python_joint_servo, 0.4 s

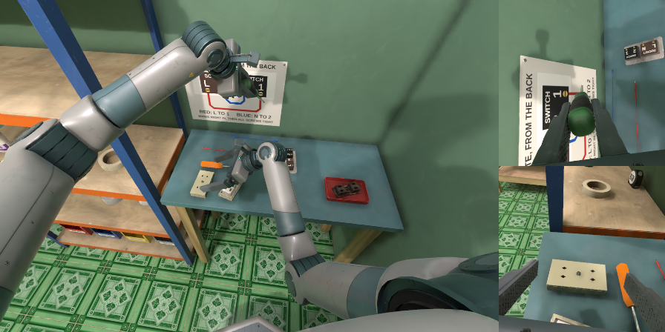R joints 18 -4 2 99 40 -85 127, 660 -44 84, 42 69 -59, 86 -52 0, 128. L joints 77 2 -68 81 -127 69 141, 740 -210 344, 47 -51 -72, -75 20 -63, 29. Torso joints 802. Base. Head -17 49. Camera 131 -23 723, 62 -19 -76, -29 -96 0
right.servo_j([0.311, -0.074, 0.035, 1.722, 0.702, -1.490, 2.225])
right.gripper.move(0.128)
left.servo_j([1.344, 0.028, -1.178, 1.407, -2.213, 1.207, 2.457])
left.gripper.move(0.029)
torso.move(0.802)
base.move(0.000, 0.000, 0.000)
head.move(-0.298, 0.860)

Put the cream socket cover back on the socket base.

right.servo_j([0.332, -0.083, 0.024, 1.674, 0.718, -1.476, 2.194])
left.servo_j([1.344, 0.029, -1.178, 1.410, -2.214, 1.206, 2.458])
left.gripper.move(0.019)
